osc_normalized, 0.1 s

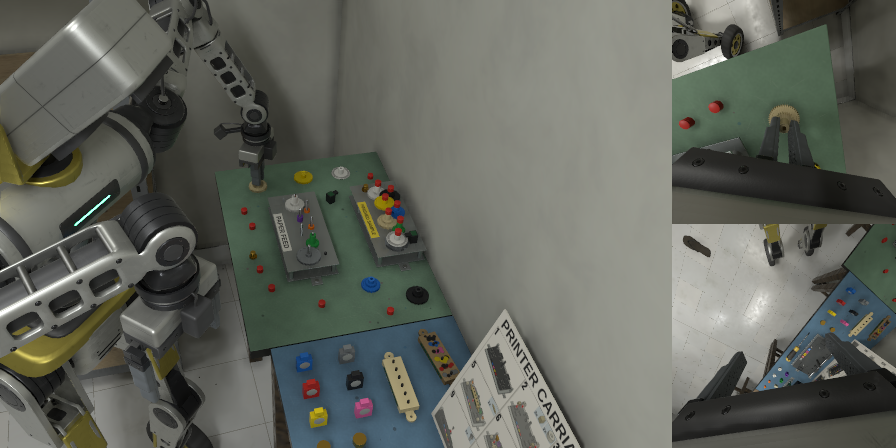R 379 -140 436, 0 0 -100, 0 100 0, 110. L 21 566 32, 0 0 -100, -21 98 0, 13. Base. Camera 733 -484 1129, -30 64 -70, 88 47 5

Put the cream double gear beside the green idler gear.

[0.000, 0.000, 0.000, 0.000, 0.000, 0.000, -1.00, 0.003, -0.002, 0.050, -0.001, 0.000, 0.015, 0.85, 0.000, 0.000, 0.000]
